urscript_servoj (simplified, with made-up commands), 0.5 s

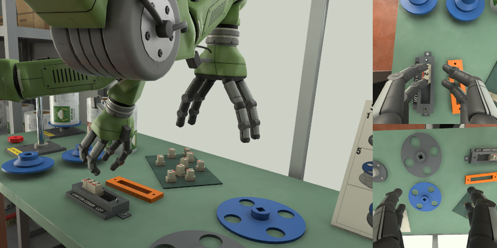R joints -14 -51 92 76 111 158 35, 366 -127 214, 0 0 -100, 0 100 0, 126, tips 18 -74 147, 18 74 147, -18 74 147, -18 -74 147. L joints -37 -45 61 83 98 149 -30, 296 144 83, 0 42 -91, 100 0 0, 28, tips 18 22 147, 18 -22 146, -18 -22 147, -18 22 147. Torso joints 784. Base. Camera -105 -446 335, 75 63 -21, 65 -76 5
right: servoj([-0.2415, -0.8957, 1.6049, 1.3235, 1.9379, 2.7618, 0.6087])
right: rq_move(0)
right: set_thumb([0.018, -0.074, 0.147])
right: set_index([0.018, 0.074, 0.147])
right: set_middle([-0.018, 0.074, 0.147])
right: set_ring([-0.018, -0.074, 0.147])
left: servoj([-0.6371, -0.7829, 1.0572, 1.4505, 1.7053, 2.5925, -0.5281])
left: rq_move(198)
left: set_thumb([0.018, 0.022, 0.147])
left: set_index([0.018, -0.022, 0.146])
left: set_middle([-0.018, -0.022, 0.147])
left: set_ring([-0.018, 0.022, 0.147])
set_torso([0.784])
set_base([0.000, 0.000, 0.0000])

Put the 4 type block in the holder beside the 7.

left: servoj([-0.4241, -0.4096, 1.0316, 1.1659, 1.7678, 2.4321, -0.7544])
left: set_middle([-0.018, -0.022, 0.146])
left: set_ring([-0.018, 0.022, 0.146])
set_base([0.000, 0.000, 0.0001])
